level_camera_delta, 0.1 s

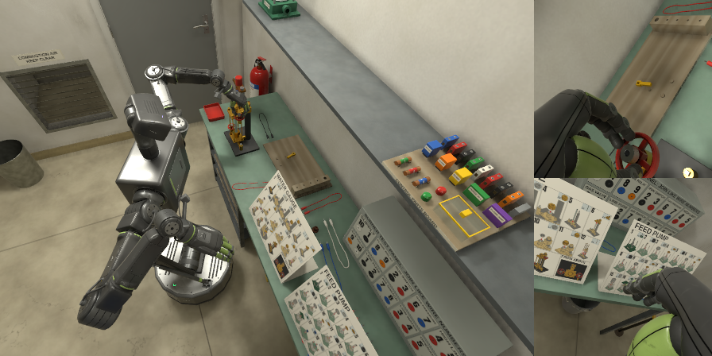R -143 908 379, 0 100 0, 100 0 -6, 96, tips 15 -12 123, 21 106 124, 4 106 125, -13 107 122, -28 104 102. L -107 997 1179, -1 100 1, -100 -1 9, 24, tips 16 -27 124, 24 -67 125, 6 -66 125, -10 -40 66, -21 -39 60. Base. Camera 2114, 3 80 60, 100 -4 0

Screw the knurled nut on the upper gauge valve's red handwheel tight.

R500500500t500500500 L500500500500461500500t500500500i500500500m500500500r500500500l500500500 B500500500
